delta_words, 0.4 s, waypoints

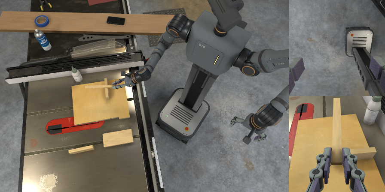R -188 1283 670, -85 52 -6, -4 4 100, 18. L 452 972 271, 0 100 0, -81 0 58, 106. Camera 1460, 0 91 42, 100 0 0

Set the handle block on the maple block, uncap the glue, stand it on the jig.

R right 13 down 87 away 139 tipaway 3 cw 2 tipleft 4 close 8 L right 0 tipaway 0
